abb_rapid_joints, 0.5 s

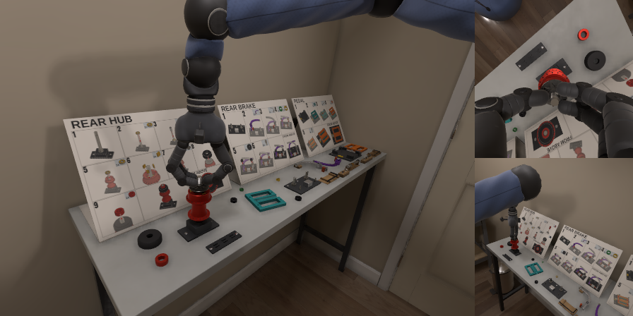R joints 116 38 -122 96 -72 18 119, 819 -287 137, 0 1 -100, 90 44 1, 11, tips 0 -18 159, 15 13 160, -15 17 161. Torso joints 674. Base. Camera 548 162 421, 34 -86 -38, -92 -39 7
MoveAbsJ [115.8,38.4,-121.7,96.1,-72.4,18.2,119.1], vmax, fine, tool0;
g_MoveTo 10.8;
Set_thumb [0.0,-18.2,158.9];
Set_index [15.2,12.8,159.6];
Set_middle [-15.2,17.3,160.8];
Set_torso [674.0];
Set_base [0.0,0.0,0.0];

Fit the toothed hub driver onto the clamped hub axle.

MoveAbsJ [115.8,38.3,-122.5,96.3,-71.3,18.0,119.4], vmax, fine, tool0;
g_MoveTo 0.0;
Set_thumb [0.0,-10.1,154.0];
Set_index [15.2,8.8,157.6];
Set_middle [-15.2,8.4,156.0];
